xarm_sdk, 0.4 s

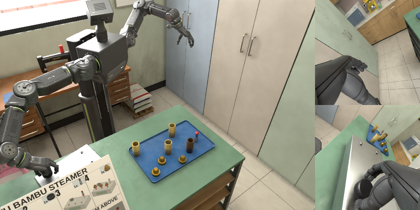R 205 -678 94, 1 0 -100, 73 69 0, 50, tips 12 8 104, 20 71 105, 5 71 105, -8 34 56, -18 33 50. L 413 389 296, 0 0 -100, -100 0 0, 81, tips 13 10 103, 18 -89 104, 3 -90 105, -11 -90 102, -24 -88 86. Base. Camera 915 -991 929, -36 70 -62, 89 45 -2
right.set_servo_cartesian([205.1, -677.7, 93.7, 179.8, 0.2, 133.4])
right.set_gripper_position(532)
right.move_thumb(12.2, 8.0, 104.1)
right.move_index(20.4, 71.1, 105.4)
right.move_middle(5.2, 70.9, 105.3)
right.move_ring(-8.1, 34.0, 55.6)
right.move_little(-17.7, 32.6, 50.2)
left.set_servo_cartesian([412.9, 388.9, 295.7, 179.9, 0.0, -90.0])
left.set_gripper_position(850)
left.move_thumb(12.6, 10.4, 103.3)
left.move_index(17.7, -89.1, 104.2)
left.move_middle(3.3, -89.6, 105.2)
left.move_ring(-10.6, -90.1, 102.1)
left.move_little(-23.6, -87.9, 85.7)
base.move(0.0, 0.0, 0.0)

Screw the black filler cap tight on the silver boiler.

right.set_servo_cartesian([204.7, -677.9, 93.9, 179.9, 0.1, 132.4])
right.set_gripper_position(415)
right.move_thumb(12.1, 14.0, 104.1)
right.move_index(19.4, 66.1, 105.4)
right.move_middle(5.2, 65.9, 105.3)
right.move_ring(-8.2, 34.1, 55.8)
right.move_little(-17.5, 32.5, 50.3)
left.set_servo_cartesian([412.9, 388.9, 295.8, 179.9, 0.0, -90.0])
